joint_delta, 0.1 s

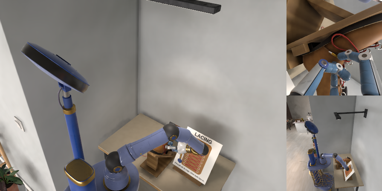R joints 34 61 0 78 43 99 -147, 480 -77 967, -16 92 -37, 1 37 93, 26, tips 0 28 100, 15 9 133, -15 8 132. Torso joints 583. Base. Camera -517 -618 2174, 65 50 -57, 62 -79 2

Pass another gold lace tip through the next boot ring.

R500500500500500500501499t500499499i500500500m499500499
